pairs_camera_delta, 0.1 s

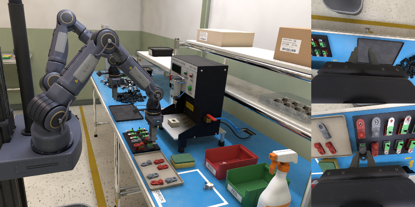R -15 161 1198, -5 94 34, -35 -33 88, 21. L -241 -40 1469, -4 94 34, -34 -33 88, 30. Base. Camera 622, 5 -94 -34

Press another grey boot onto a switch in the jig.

R: position x=+1 y=+3 z=+0 rotation rx=-0.1 ry=+0.5 rz=+0.2 grip=-21 | base forward=+0 left=+0 turn_left=+0.0
